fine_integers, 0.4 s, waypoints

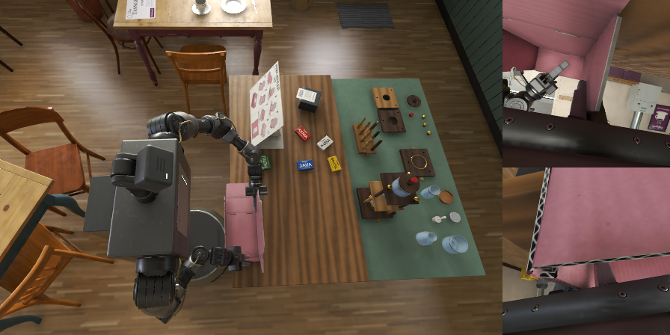R 354 -166 822, 61 -6 -79, -1 100 -8, 24. L 417 79 850, 0 -95 -33, 100 0 0, 3. Base. Camera 308 -255 2249, 6 38 -92, 100 -6 4
35373,-16556,82177,-524,24809,-998,2385,41735,7900,85002,14529,14447,-10344,262,0,0,0

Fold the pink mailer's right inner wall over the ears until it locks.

35350,-16558,80276,-531,24808,-979,2385,41605,7816,84663,14542,14468,-10375,17,-7,-1,-1
